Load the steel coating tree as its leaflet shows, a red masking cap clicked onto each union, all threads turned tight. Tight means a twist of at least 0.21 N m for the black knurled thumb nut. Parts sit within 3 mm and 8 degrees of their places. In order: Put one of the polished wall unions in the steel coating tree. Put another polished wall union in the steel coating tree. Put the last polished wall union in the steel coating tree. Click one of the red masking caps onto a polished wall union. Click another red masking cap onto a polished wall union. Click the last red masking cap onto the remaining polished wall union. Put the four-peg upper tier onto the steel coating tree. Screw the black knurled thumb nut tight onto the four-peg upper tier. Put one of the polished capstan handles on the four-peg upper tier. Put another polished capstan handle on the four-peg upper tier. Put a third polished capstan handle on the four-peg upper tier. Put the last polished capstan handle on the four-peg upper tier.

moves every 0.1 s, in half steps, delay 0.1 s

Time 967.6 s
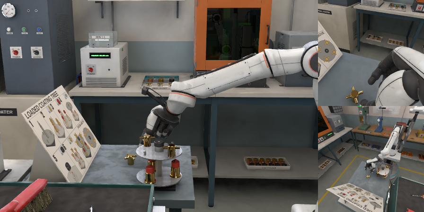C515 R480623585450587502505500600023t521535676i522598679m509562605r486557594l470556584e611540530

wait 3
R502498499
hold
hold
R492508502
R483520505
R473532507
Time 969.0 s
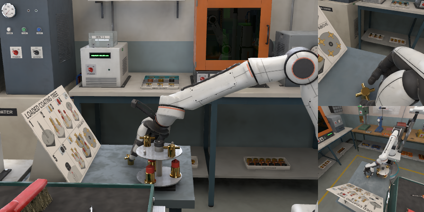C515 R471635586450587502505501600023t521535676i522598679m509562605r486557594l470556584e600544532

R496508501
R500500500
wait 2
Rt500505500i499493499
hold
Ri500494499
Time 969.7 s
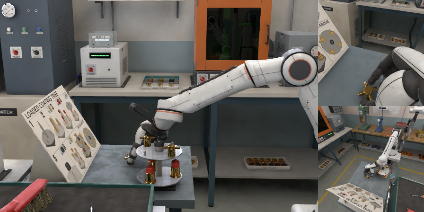C515 R469637586450587502505500600022t521536676i522597678m509562605r486557594l470556584e598545532

Rt500504500i501495500
Rt500504500
Rt500504500i500496500
Rt500504500i500495500
Rt500504500i499500500
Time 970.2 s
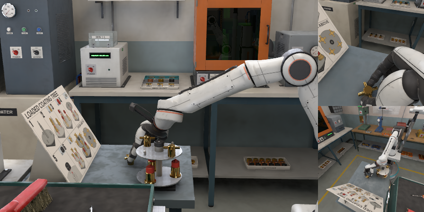C515 R469637586450587502505500600011t522543677i522589678m509562605r486557594l470556584e598545532

Rt500503499i500497499
Rt501509497i502490497m500500497r500501497l500500497
Rt501516495i503483494m500499495r500500496l501500496
Rt501517495i503483494r500500496
R502486499t501517495i502483494m500500495r500500496l501501496
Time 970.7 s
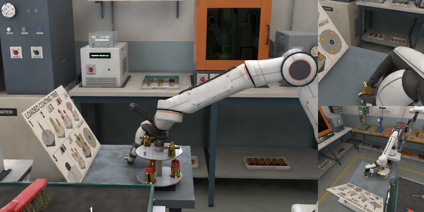C515 R469637586450587502505500600007t522546676i522586678m509562602r486557591l470556582e598545532

R502466499i502484495m500500495r500500496
R501440498501494502500r500500496l500501497
R501422496501486502500m500500496r499501496l500501497
R498418486500478500500t502517495m500500496r499501496l500501497
R493422467500474500500
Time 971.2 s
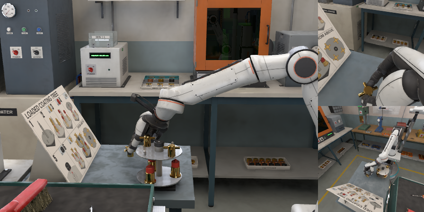C515 R469626586449586500501500600006t521546676i522585678m510562596r486557585l470557577e602543532

R487434445500470500500m500500496r500501497l500501497
R483446424500466500500
R487456412500466500500m500501497r500502498l500501498
R497462405498464501500
R514464407498464501500
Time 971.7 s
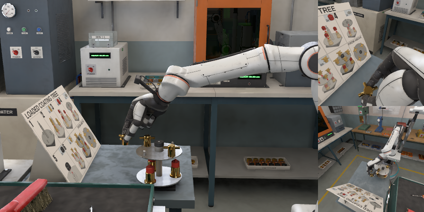C515 R466610569452587487472499596006t521546676i522586678m510562590r486559581l469559573e610540529

R532462411499464502500m499501499r499502499
R551464420498464501500
R564468429498464501500
R562472439498470501500
R555480452498478499500
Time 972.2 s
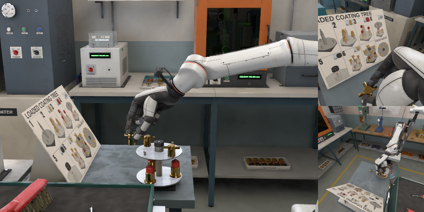C515 R475601545458587472443499582007t521546676i522586678m509564589r485561580l469559572e626536525

R541494466498486499500
R524512481
R512518491
hold
R502500501
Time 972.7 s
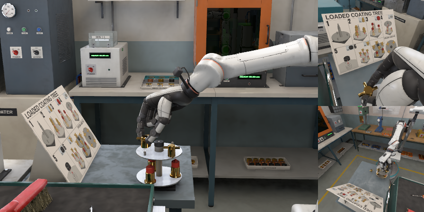C515 R484601537462587468434499575007t521546676i522586678m509564589r485561580l469559572e636535524

hold
hold
hold
R502506499500494500500
R502514501500492500500
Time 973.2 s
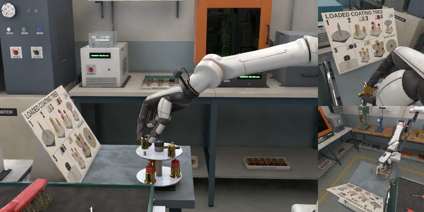C515 R484601537462586467434499575007t521546676i522586678m509564589r485561580l469559572e636535524

R502518501498494501500
R502516499
R504518501500500500500
R504520501
R504510499
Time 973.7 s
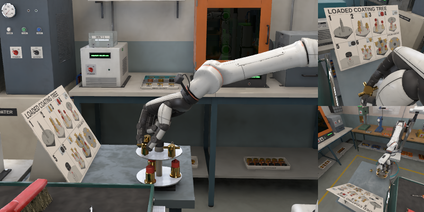C515 R485607537463586466431500572007t521546676i522586678m509564589r485561580l469559572e635535524

hold
R504500499
hold
Rt502512496i502487496
Rt501504499i501496499
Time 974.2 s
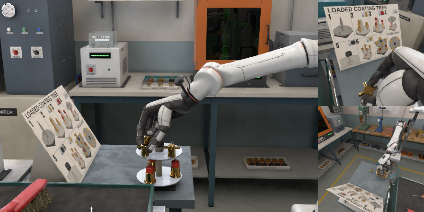C515 R484608537463586466431499573007t521547676i522586678m509564589r485561580l469559572e634535524

R502498499t500499500i500501500
Rt500499500i500501500
R502496499t500498500i500501500
R502494499t500498500i500501500
R504492501t500494500i499505499m500499502r500499502l500499502
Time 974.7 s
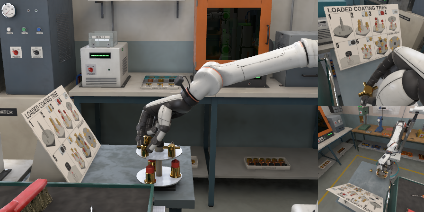C515 R485607537463586466431500573011t522544676i522589678m509564589r485561580l469559572e634535524

R510482506t500492500i499509499m500500503r500500505
R514470513i499508500m500498510r500498505l501497507
R514452515500498500500m500499506r500498509l501499504
R514444515500496500500m500499510l502497505
R510450514498496501500i500499500m500500507r500499507l501498504
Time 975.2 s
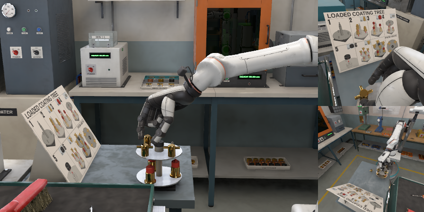C515 R487599539463586465431500572022t521536676i521599678m509562597r486558588l469557578e637535524

R507464517498494501500t500499501m500500507r500500503l501498504
R509484533498492501500r500500502
R512496553497490503500l501501502
R518510574497488503500r500499501
R522520587495486504500
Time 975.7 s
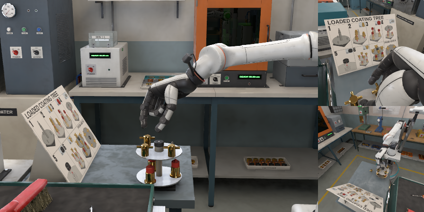C515 R490594548465585461426500567023t521535677i521598678m509561605r486558593l470555583e638535524

R521530592495484505500l500501501
R521540592495484505500l500500501
R521550585495484504500
R521556584495482504500
R518562580497482503500
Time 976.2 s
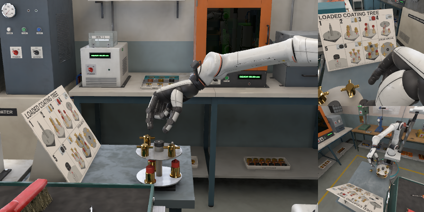C515 R495604572469582452416500554023t521535677i521598678m509561605r486557594l470555585e630535529

R517564576497484503500
R517564570495486504500
R515560562495488504500
R514548550497492503500
R509534535
